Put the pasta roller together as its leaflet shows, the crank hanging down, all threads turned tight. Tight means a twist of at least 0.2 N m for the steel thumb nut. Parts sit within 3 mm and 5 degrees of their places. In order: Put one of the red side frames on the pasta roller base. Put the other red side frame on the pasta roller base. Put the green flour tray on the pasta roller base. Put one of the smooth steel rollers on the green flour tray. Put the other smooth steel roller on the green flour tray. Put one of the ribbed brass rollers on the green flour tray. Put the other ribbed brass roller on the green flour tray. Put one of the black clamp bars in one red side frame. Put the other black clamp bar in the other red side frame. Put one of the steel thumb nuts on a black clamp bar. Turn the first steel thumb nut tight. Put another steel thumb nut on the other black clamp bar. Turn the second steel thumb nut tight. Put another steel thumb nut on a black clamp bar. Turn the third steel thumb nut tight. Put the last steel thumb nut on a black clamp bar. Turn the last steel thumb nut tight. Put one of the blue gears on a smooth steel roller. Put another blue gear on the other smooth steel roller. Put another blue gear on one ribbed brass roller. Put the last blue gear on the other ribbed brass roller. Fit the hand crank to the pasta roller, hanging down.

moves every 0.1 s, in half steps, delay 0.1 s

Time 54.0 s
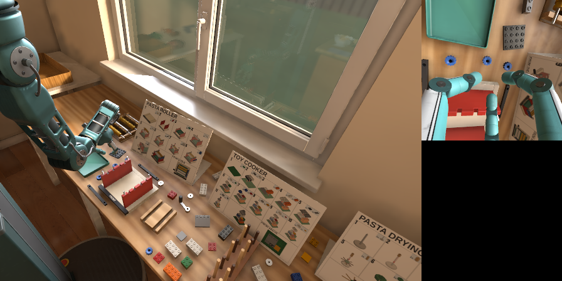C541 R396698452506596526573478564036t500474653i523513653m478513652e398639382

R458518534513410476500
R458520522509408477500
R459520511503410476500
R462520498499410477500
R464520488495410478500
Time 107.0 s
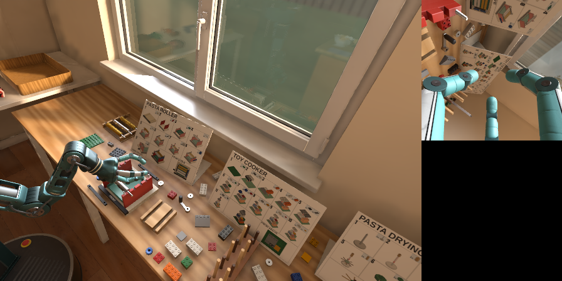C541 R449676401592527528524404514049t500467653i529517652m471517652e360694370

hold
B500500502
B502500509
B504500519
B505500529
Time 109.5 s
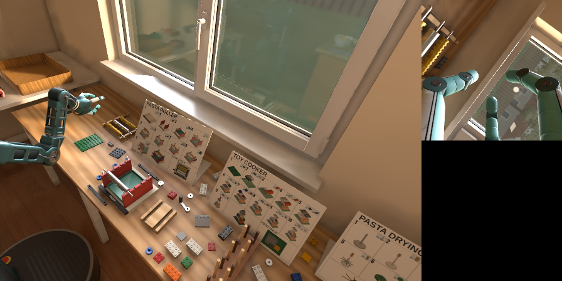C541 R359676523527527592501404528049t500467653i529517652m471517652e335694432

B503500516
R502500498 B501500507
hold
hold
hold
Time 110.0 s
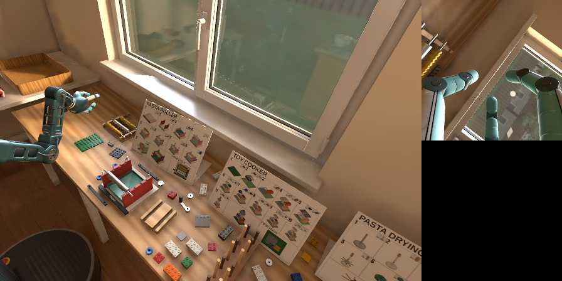C541 R355676525524527593500404528049t500467653i529517652m471517652e333694433

hold
R504502501495490493500t500501500
R510504502491476484500t500507498i492496498m507496498
R518510502486460472500t500503500i498499500m501499500
R526520502480446463500t500505499i494497499m505497499
R532526503475438458500t500511496i487492495m513492495
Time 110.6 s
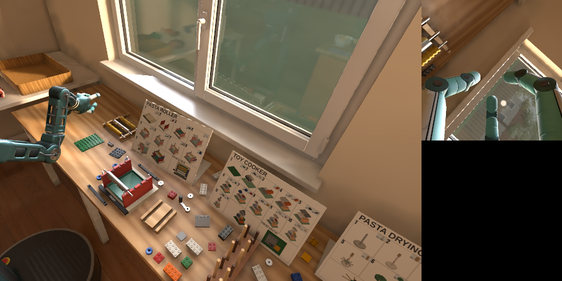C541 R357678525508532594479408533041t500472652i525515652m475515651e339692434

R536528504473432453500t500498501i501500501m500500501
R538528506474430451500
R538530506472430451500
R536532506472428451500t500497500
R535532508472428451500
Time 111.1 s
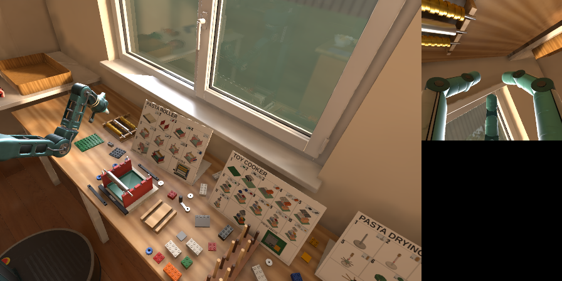C541 R365686526474556579429433524040t500471653i524514652m476514652e348684438

R535532508472428449500
R533532507474428449500
R531534507474430449500
R531536509474430449500
R529536508474432451500
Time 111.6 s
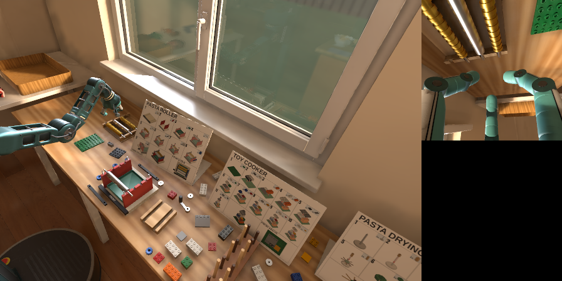C541 R375697527468589534407478471043t500470652i525515653m475515652e353666448

R525536508473434453500
R521536507478440458500
R515532505483450466500
R509526504487466475500
R503518503492478482500
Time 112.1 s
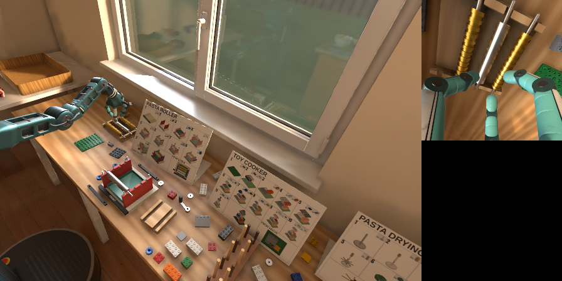C541 R382705528492600504429497430043t500470652i526515653m475515652e351658452

R502508500498488491500
R500502500
hold
hold
R503518497500502500500
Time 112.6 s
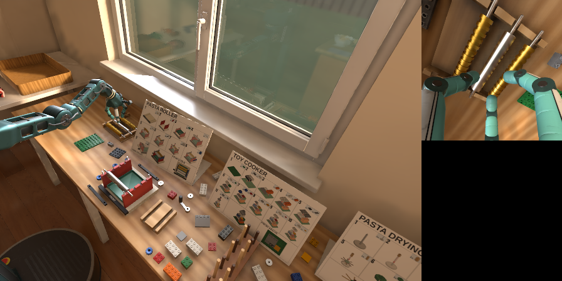C541 R383708528500600500437500422043t500470652i526515653m475515652e350658453

R507534495
R507544495498502500500
R507546497
R502542498500502500500
R500536498
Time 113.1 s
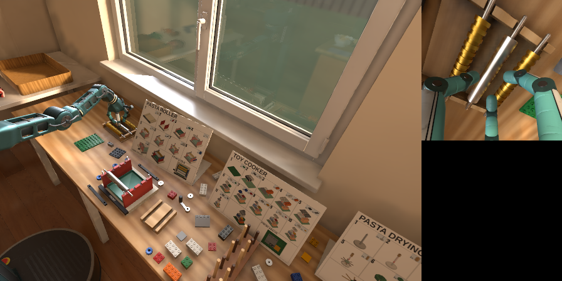C541 R384718527500600499436500423043t500470652i526515653m475515652e350659452

R500526500
R500518500
R500508500
R500504500
hold
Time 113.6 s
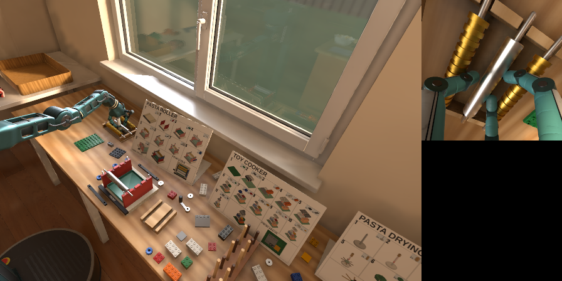C541 R384723527500600500435500424043t500470652i525515653m475515652e350659452

hold
Rt500502500i497498500m502499500
Rt500504500i495497500m504498500
Rt500504500
Rt500504500i495497500m504497500
Rt500499500i495497500m504497500
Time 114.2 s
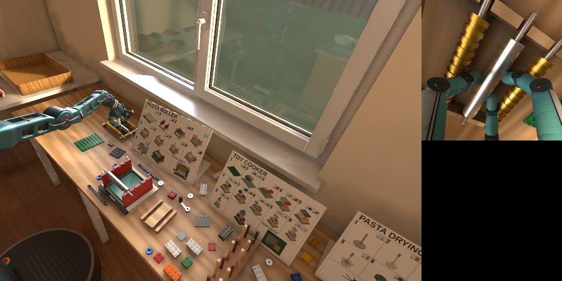C541 R384723527500600500435500424035t500473652i522512653m478513653e350659452

Rt500499500i499500500m505497500
Ri500500499m505497500
Rm505497500
Rm506497500
Rm506496499
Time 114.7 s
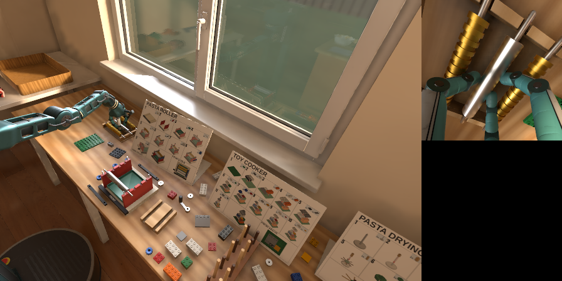C541 R384723527500600500435500424031t500471653i520512652m482510653e350659452

Rm507496499
Rm507496499
Rm507496498
Rm508495498
Rm508495498
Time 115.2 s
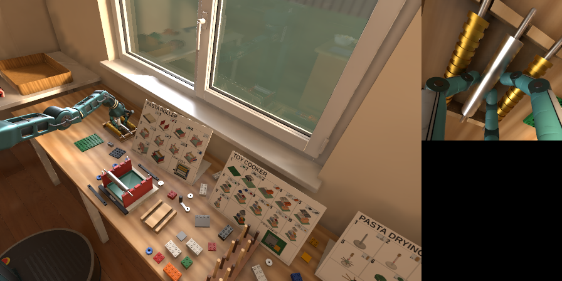C541 R384723527500600500435500424029t500470653i520512652m487508654e350659452

hold
Rm505497497
Rt500514495i486492493m518489488
Rt500525489i473484483m531482475
Rt500533483i466481474m538478464
R502494500t500533483i476486482m535480467
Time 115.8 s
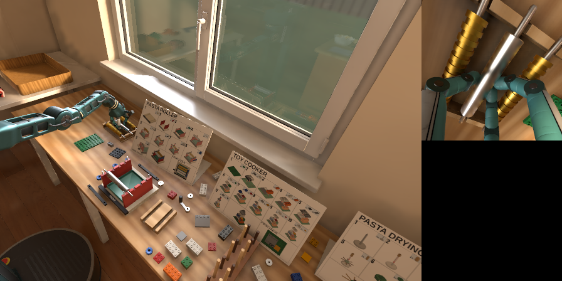C541 R384723527500600499435499424012t500470653i507504645m495503651e350659452

R502484502t500535481i483490488m530482471
R502472502t500533482i484490489m530482472
R502460500503504503500t500533483i480489484m531482470
R503452495507510506500
R508446481514524511500
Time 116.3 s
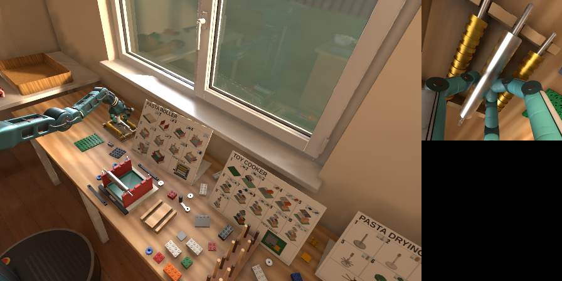C541 R384716527498600502433500426012t500470653i506504645m495503650e351662451

R513448470523536517500
R519454459528544521500
R523460454531548525500
R523464450531550525500
R524468448531552525500
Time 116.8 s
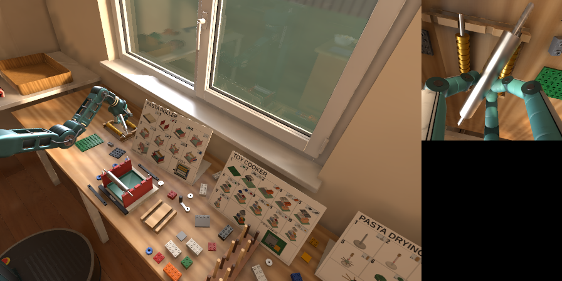C541 R389705519486595528411500455012t500470653i506504645m495503650e354676442

R524472446533554528500
R524474446533554528500
R525474444533554526500
R523476444533554526500
R522480446533552526500
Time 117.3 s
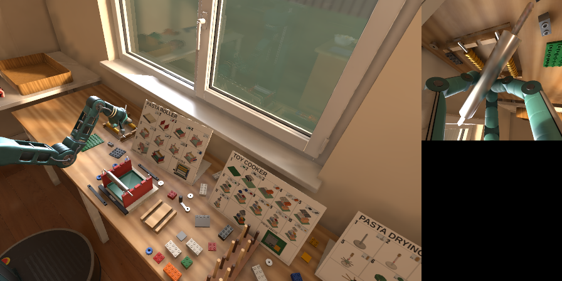C541 R396697504489575566402481505012t500470653i506504645m495503650e356693425

R522480447533552526500
R522480446533552528500
R522482446535554528500
R522484447533554526500
R522484447533554526500
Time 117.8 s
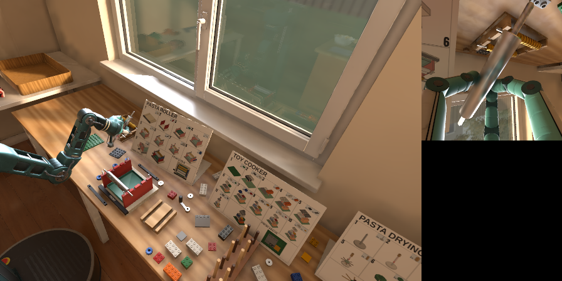C541 R402692491509552585420453537012t500470653i506504645m495503650e354701414

R521482451533552526500
R521484451533552526500
R521486451533552526500
R519486453533552526500
R518486455533550526500
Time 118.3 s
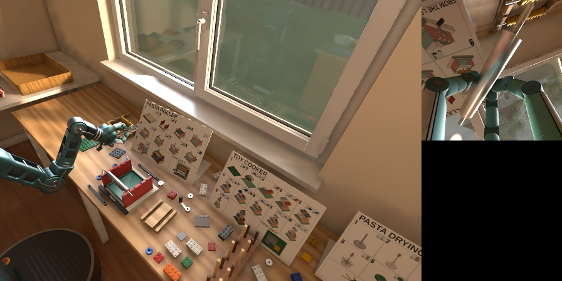C541 R409687477542531585457424549011t500470653i506504645m495503650e349707406

R517488459531550525500
R516490467528544523500
R510490474523536517500
R506494483517528514500
R504496491512518509500
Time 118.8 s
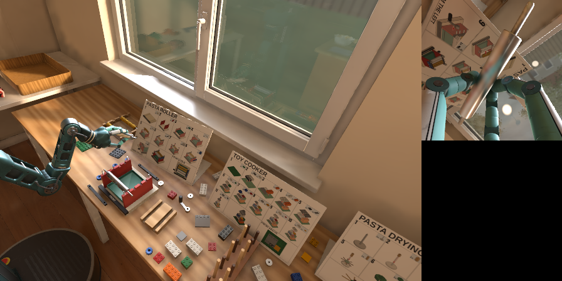C541 R413685467570522568495407536011t500470653i506504645m496503650e346708404

R503496497505508503500
R500498498502502502500
hold
R500498500500500500500
hold
R498492500e500492500
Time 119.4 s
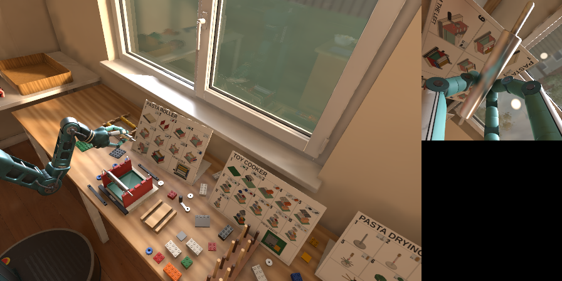C541 R414684467572522566498406534011t500470653i506504645m496503650e346708404

R498478500e498478500
R498462500e500462500
R500450500e503454505
R500444500e507452508
R500448500e505454505
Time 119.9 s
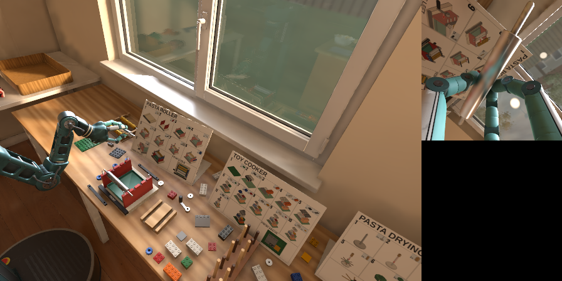C541 R414674467572522566498406534011t500470653i506504645m496503650e347698405

R500456500e500458500
R498458500e498458500
R498458500e500458500
R500462500e497462497
R500476500e493470492
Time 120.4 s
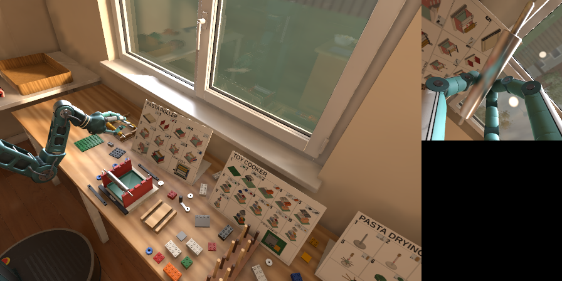C541 R414663467572522566498406534011t500470653i506504645m496503650e347687405

hold
Ri481488485m530482471
hold
hold
hold
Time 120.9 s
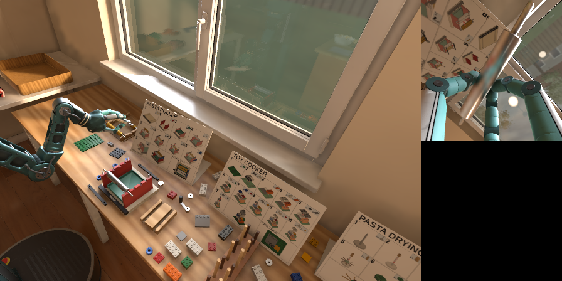C541 R414662467572522566498406534011t500470653i506504645m495503650e346685404

R499498496502510500500
R500502492506522501500
R501508486510534502500i481488485m530481471
R504510480512544503500i481488485m530481471
R508510475514552503500i481488485m530481471
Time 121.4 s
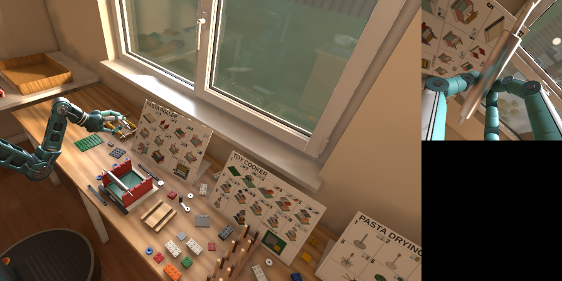C541 R415663464583520552505404529011t500470653i506504645m496503650e344686405

R510508472518556502500i481488485m530481471
R513508470520558500500i481488485m530481471
R515510470520560500500i481488485m530481471
R518510473522560501500i481488485m530481471
R522510474525558499500i481488485m530481471
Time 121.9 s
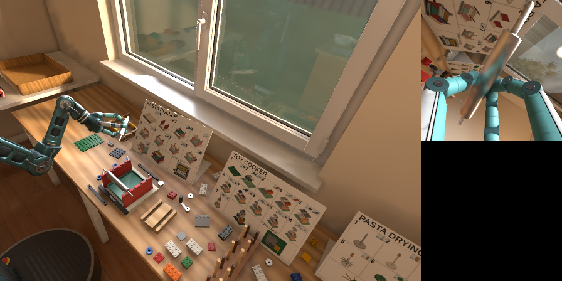C541 R419666455599516499516401503011t500470653i506504645m496503650e342683412

R527514471527558500500i481488485m530481471
R529518470526560502500i481487485m530481471
R532522468528560504500i482487485m530481471
R532526466528558504500i482487485m530481471
R531530462527558506500i482487485m530481471
